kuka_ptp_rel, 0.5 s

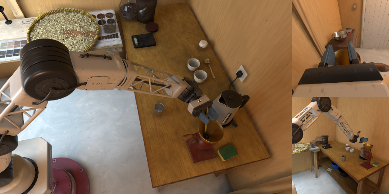R joints -8 29 12 89 -99 88 -50, 993 -48 370, 27 -96 10, -96 -27 0, 36. Camera 592 -340 1169, 16 49 -86, 97 -23 5

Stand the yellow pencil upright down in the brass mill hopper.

PTP_REL {A1 -1.44, A2 -0.28, A3 0.16, A4 0.22, A5 0.92, A6 1.11, A7 -0.08}
